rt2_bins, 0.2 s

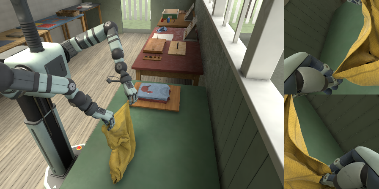R 474 -174 1015, 9 2 -100, 98 18 9, 0, tips 13 34 106, 19 44 106, 3 41 107, -11 38 102. L 524 17 1013, 7 -6 -100, -70 71 -9, 0, tips 12 -43 103, 18 -41 105, 4 -39 105, -10 -39 103. Base. Camera 765 -716 1610, -19 80 -58, 98 22 -2

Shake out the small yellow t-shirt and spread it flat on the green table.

0 128 128 128 128 128 128 255 128 128 128 128 128 128 128 128 128 128 128 128 128 128 128 128 128 128 255 128 128 128 128 128 128 128 128 128 128 128 128 128 128 128
